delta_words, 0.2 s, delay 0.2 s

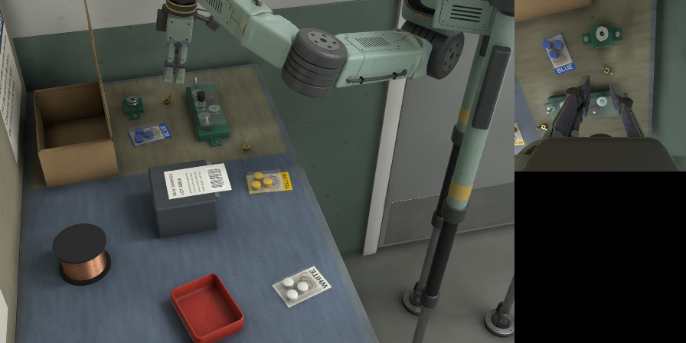R -184 796 1258, -17 98 -1, -9 0 100, 34. Base. Camera 895, 0 66 76, 100 0 0

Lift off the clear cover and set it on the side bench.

R right 17 up 2 near 10 tipnear 11 cw 47 tipleft 5 B500500500
